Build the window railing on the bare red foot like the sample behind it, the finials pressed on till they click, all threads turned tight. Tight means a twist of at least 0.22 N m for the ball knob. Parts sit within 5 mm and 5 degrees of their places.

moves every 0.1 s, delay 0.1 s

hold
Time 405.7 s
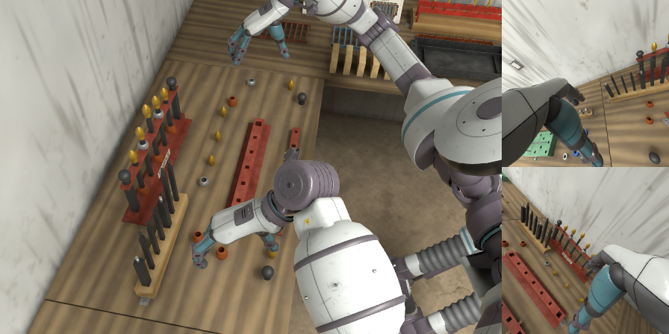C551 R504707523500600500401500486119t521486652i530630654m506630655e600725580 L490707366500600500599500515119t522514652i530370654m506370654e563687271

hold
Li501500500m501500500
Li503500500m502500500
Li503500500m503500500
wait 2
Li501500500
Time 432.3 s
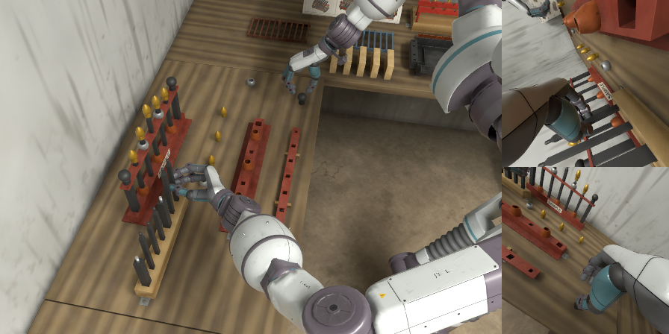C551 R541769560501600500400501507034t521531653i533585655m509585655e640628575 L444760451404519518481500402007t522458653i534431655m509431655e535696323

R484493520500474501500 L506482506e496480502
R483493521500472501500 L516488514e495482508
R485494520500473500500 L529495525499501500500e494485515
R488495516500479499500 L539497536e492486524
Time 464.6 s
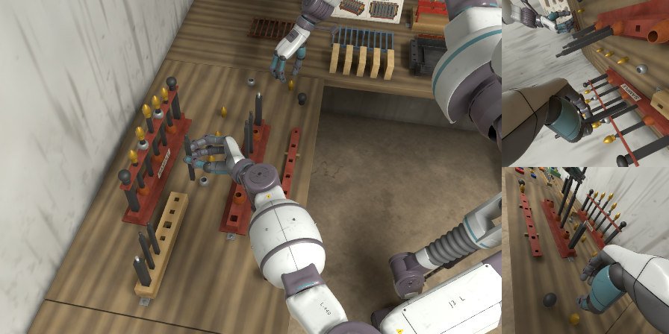C551 R531765573501600500414501449034t521531653i533585655m509585655e619623572 L462731458404521520480498402007t522458653i534430655m509430655e538701316

L532482554500501500500e483490542
L532488555
L534494555500501500500
L535500555
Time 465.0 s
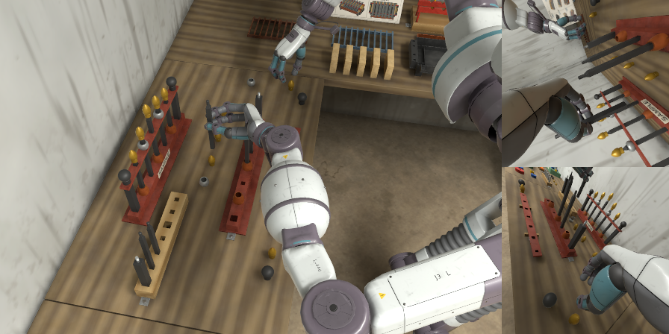C551 R531765573501600500414501449034t521531653i533585655m509585655e619623572 L475725481404521520479498402007t522458653i534430655m509430655e532700335

L537506553e495510550
L538512550e498514549
L539520545499501500500
L538529539
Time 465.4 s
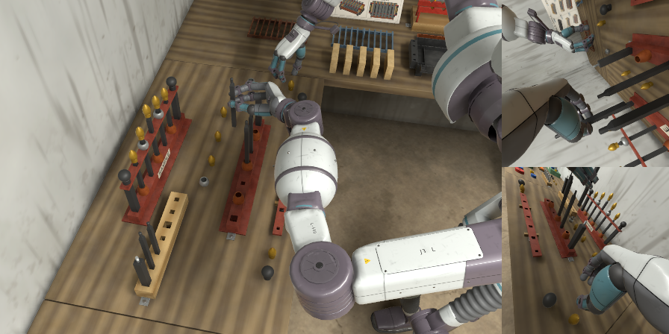C551 R531765573501600500414501449034t521531653i533585655m509585655e619623572 L491729503405522521478498402007t522457653i534430655m509430655e531707356

L530534529e518552529
L521537519e529570518
L511534509e530565508
L505525503e525546503
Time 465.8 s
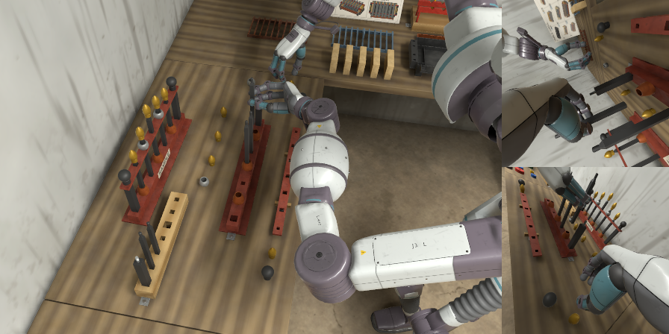C551 R531765573501600500414501449034t521531653i533585655m509585655e619623572 L502743515405522521478497403007t522457653i534430655m509430655e541731365

L501515499e514524499
hold
hold
hold
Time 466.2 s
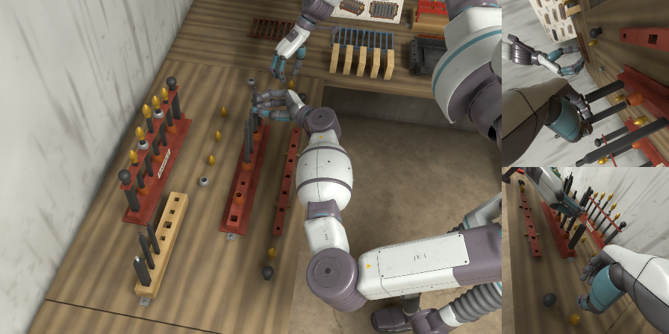C551 R531765573501600500414501449034t521531653i533585655m509585655e619623572 L503749515405522521477497403007t522457653i534430655m509430655e545737365

hold
L501501501501500500500
L501502501502500501500
L501503501
L501505500
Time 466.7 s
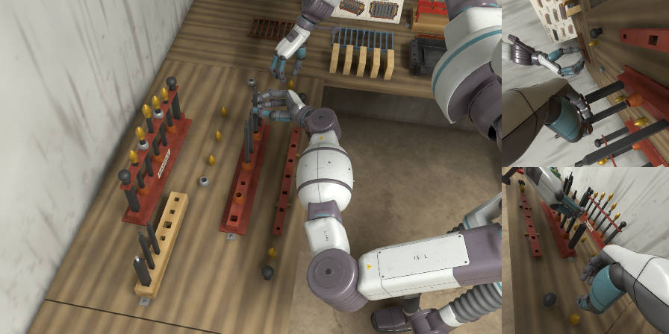C551 R531765573501600500414501449034t521531653i533585655m509585655e619623572 L503749515405521522478499403007t522457653i534430655m509430655e546739365

L501506500
L500506500
L499505500
L500505500
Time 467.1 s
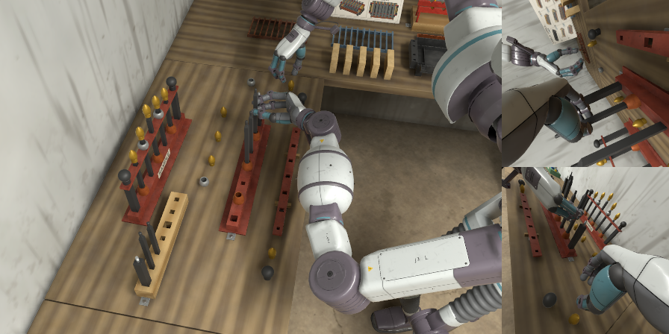C551 R531765573501600500414501449034t521531653i533585655m509585655e619623572 L503751515405521522477499403007t522457653i534430655m509430655e547740365

L500505500
L500505500
L500505500
L500505500t500484495
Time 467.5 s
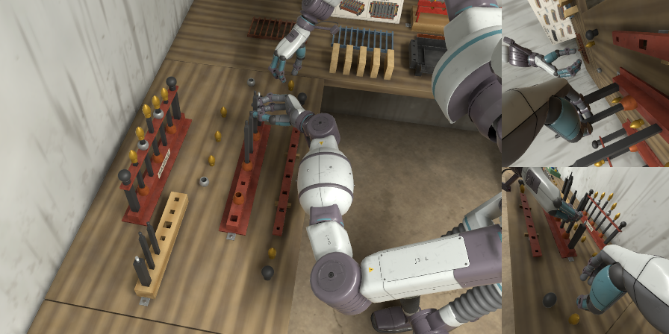C551 R531765573501600500414501449034t521531653i533585655m509585655e619623572 L503754515405521522478499403007t522457653i534430655m509430655e548742365

L500505500
L500506500
L500506500
L500505500
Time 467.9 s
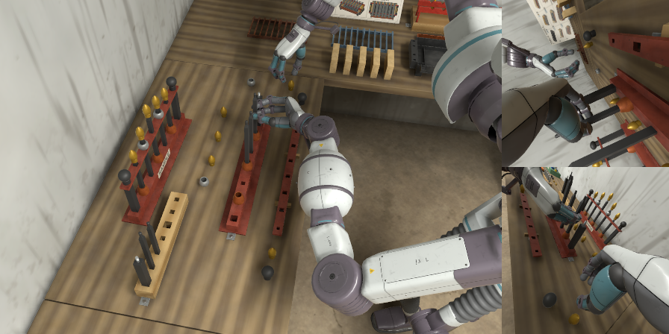C551 R531765573501600500414501449034t521531653i533585655m509585655e619623572 L503757515405521522477499403007t521458653i534430655m509430655e549743365

L500505500
L500505500
L500506500
L500505500
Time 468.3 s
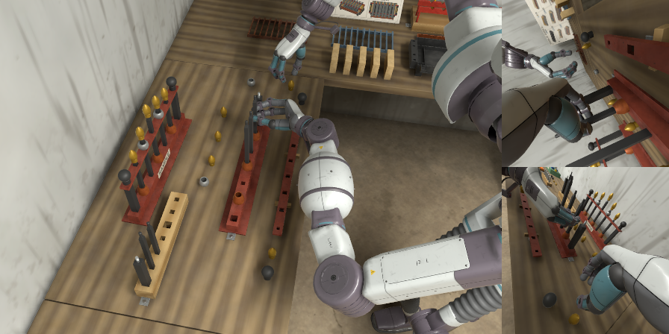C551 R531765573501600500414501449034t521531653i533585655m509585655e619623572 L503759515405521522477499403007t521458653i534430655m509430655e550745365

L501505500e501501501
L501505500e501501501
L500505500e502502501
L500506500e502503500
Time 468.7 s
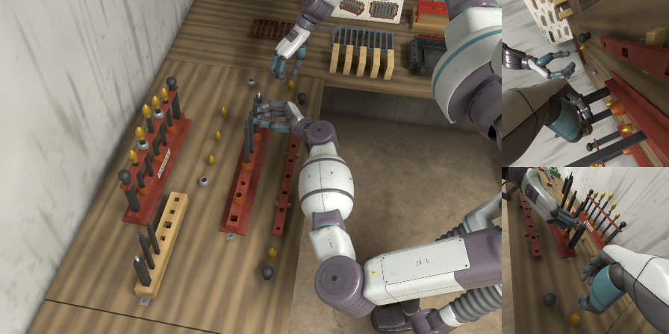C551 R531765573501600500414501449034t521531653i533585655m509585655e619623572 L503761515405521522478499403007t521458653i534430655m509430655e551746365

L500505500e502503500
L500506500e502503501
L500505500e502502501
L500505500e502503501
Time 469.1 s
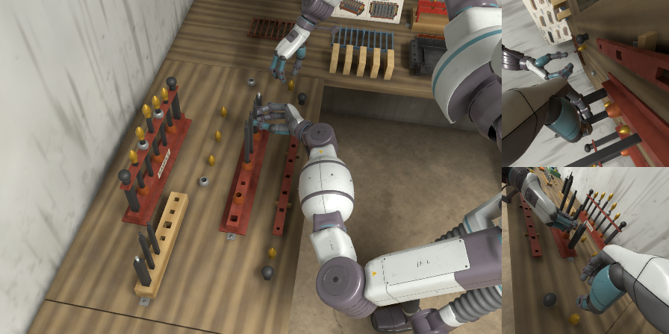C551 R531765573501600500414501449034t521531653i533585655m509585655e619623572 L503764515405521522478499403007t521458653i534430655m509430655e552747365

L500503500e501502500
Le500501500
hold
hold
